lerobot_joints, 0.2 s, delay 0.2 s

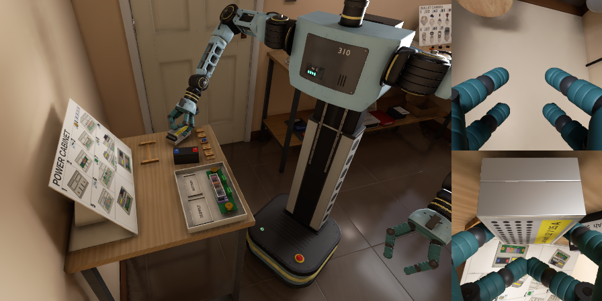R joints 87 105 -132 110 -84 0 66, 400 -458 61, 73 15 -67, -19 98 0, 48, tips 19 -30 130, 19 34 131, -19 5 124, -19 -5 124. L joints 100 116 -127 127 56 -22 -74, 423 409 153, 76 -13 -64, 17 98 0, 30, tips 19 23 131, 19 -23 131, -19 -24 131, -19 23 131. Torso joints 767. Base. Camera 935 346 733, -56 -53 -64, -70 71 2
{"right_j1.pos": 87.4, "right_j2.pos": 105.3, "right_j3.pos": -132.3, "right_j4.pos": 109.9, "right_j5.pos": -84.0, "right_j6.pos": 0.2, "right_j7.pos": 66.2, "right_grip.pos": 43, "right_thumb_x.pos": 18.9, "right_thumb_y.pos": -30.0, "right_thumb_z.pos": 130.2, "right_index_x.pos": 18.6, "right_index_y.pos": 33.9, "right_index_z.pos": 130.8, "right_middle_x.pos": -18.6, "right_middle_y.pos": 5.2, "right_middle_z.pos": 124.0, "right_ring_x.pos": -18.6, "right_ring_y.pos": -5.0, "right_ring_z.pos": 124.2, "left_j1.pos": 100.1, "left_j2.pos": 116.2, "left_j3.pos": -126.5, "left_j4.pos": 127.3, "left_j5.pos": 56.2, "left_j6.pos": -21.9, "left_j7.pos": -74.4, "left_grip.pos": 27, "left_thumb_x.pos": 18.9, "left_thumb_y.pos": 23.2, "left_thumb_z.pos": 131.0, "left_index_x.pos": 18.6, "left_index_y.pos": -23.2, "left_index_z.pos": 131.2, "left_middle_x.pos": -18.6, "left_middle_y.pos": -23.8, "left_middle_z.pos": 130.8, "left_ring_x.pos": -18.6, "left_ring_y.pos": 23.3, "left_ring_z.pos": 131.0, "t1.pos": 766.8, "forward.pos": 0.0, "left.pos": 0.0, "turn_left.pos": 0.0}

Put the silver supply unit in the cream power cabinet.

{"right_j1.pos": 48.8, "right_j2.pos": 98.2, "right_j3.pos": -86.1, "right_j4.pos": 115.7, "right_j5.pos": -72.3, "right_j6.pos": 7.9, "right_j7.pos": 56.7, "right_grip.pos": 30, "right_thumb_x.pos": 18.8, "right_thumb_y.pos": 3.5, "right_thumb_z.pos": 117.3, "right_index_x.pos": 18.6, "right_index_y.pos": -18.0, "right_index_z.pos": 104.8, "right_middle_x.pos": -18.6, "right_middle_y.pos": -14.2, "right_middle_z.pos": 111.4, "right_ring_x.pos": -18.6, "right_ring_y.pos": 14.6, "right_ring_z.pos": 111.6, "left_j1.pos": 102.3, "left_j2.pos": 116.6, "left_j3.pos": -128.6, "left_j4.pos": 126.8, "left_j5.pos": 56.4, "left_j6.pos": -22.4, "left_j7.pos": -75.5, "left_grip.pos": 27, "left_thumb_x.pos": 18.9, "left_thumb_y.pos": 23.4, "left_thumb_z.pos": 131.0, "left_index_x.pos": 18.6, "left_index_y.pos": -22.7, "left_index_z.pos": 131.2, "left_middle_x.pos": -18.6, "left_middle_y.pos": -24.1, "left_middle_z.pos": 130.8, "left_ring_x.pos": -18.6, "left_ring_y.pos": 23.0, "left_ring_z.pos": 130.9, "t1.pos": 768.9, "forward.pos": 0.0, "left.pos": 0.0, "turn_left.pos": 0.0}
